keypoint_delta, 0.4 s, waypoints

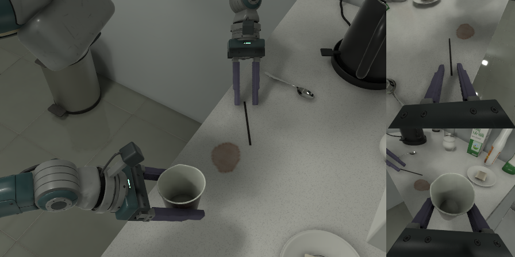R 1 617 323, 81 55 22, 26 0 -96, 59. L 129 705 618, 2 65 -76, -100 0 -3, 30. Camera 723, 1 80 60, 100 -1 0

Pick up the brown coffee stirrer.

R500500500501501496499501504 L500509500529500501470499499
